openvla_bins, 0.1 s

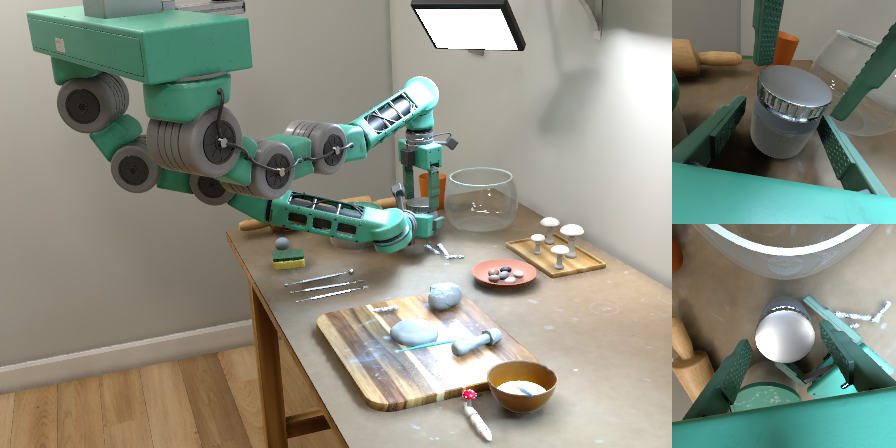R 201 -58 1975, 6 94 34, 51 26 -82, 86. L 200 -9 1984, 37 -10 93, 93 7 -36, 92. Base. Camera 719, -6 -94 -34

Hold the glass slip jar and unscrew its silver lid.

128 128 129 128 128 128 211 129 127 129 128 128 128 226 128 128 128
